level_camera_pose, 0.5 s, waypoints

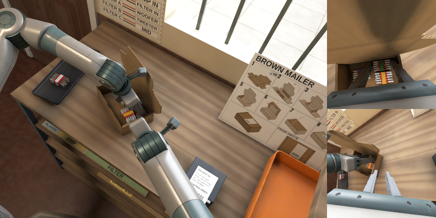R 10 766 407, -7 81 59, 56 52 -64, 30. L -16 840 565, 32 93 20, 53 0 -85, 75. Base. Camera 888, 8 83 55, 100 -10 0
R502692352493581559556552436030 L496710391532593520553500415075 B500500500

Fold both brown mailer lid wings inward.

R502691352493580559557552436030 L482676395531593520554500416037
